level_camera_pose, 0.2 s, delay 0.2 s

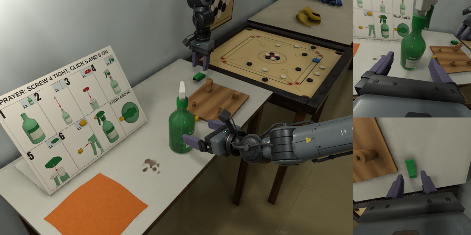R 106 637 1157, -1 100 -1, -77 0 64, 46. L 70 587 662, -62 34 70, 75 0 66, 94. Base. Camera 705, 0 63 78, 100 0 0
R526659539499600499423500564046 L517647415438534570575500566094 B500500500

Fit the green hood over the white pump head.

R527669539499600498422500562046
